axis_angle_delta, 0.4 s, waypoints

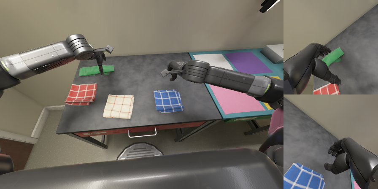R 466 -202 973, 21 0 -98, 98 0 21, 31, tips 15 24 124, 21 70 125, 4 70 125, -13 70 122, -27 72 109. L 566 176 984, 6 0 -100, -100 0 -6, 94, tips 15 8 124, 21 -101 126, 4 -101 125, -13 -102 121, -28 -100 105. Base. Head -5 56. Camera 71 -6 1410, 54 -5 -84, -9 -100 0

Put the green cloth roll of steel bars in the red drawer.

right position: 0.0 0.1 0.0; rotation: 0.46 0.80 0.38 0.4; gripper: 3.2; thumb: 0.0 0.1 0.0; index: 0.0 -0.1 0.0; middle: 0.0 -0.1 0.0; ring: 0.0 0.0 0.0; little: 0.0 -0.1 0.0
left position: 0.0 0.1 0.0; rotation: 0.25 0.25 -0.93 0.3; gripper: 9.3; thumb: 0.0 0.0 0.0; index: 0.0 0.0 0.0; middle: 0.0 0.0 0.0; ring: 0.0 0.0 0.0; little: 0.0 -0.1 0.0
base: -1.0 9.2 0.0
head: 0.2 0.0
